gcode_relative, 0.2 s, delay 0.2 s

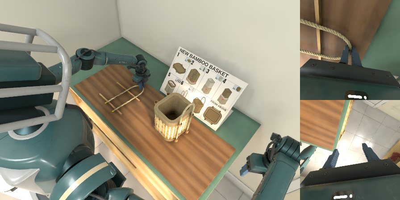R 477 -511 233, 1 1 -100, 58 -82 0, 73. L 604 222 22, 0 0 -100, 100 3 0, 10. Base. Camera 75 -399 901, 43 45 -78, 72 -70 0

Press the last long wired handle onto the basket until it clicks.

T2 G91 G1 X-0.1 Y-0.2 Z16.2 A0.0 B0.0 C0.0 S0.4
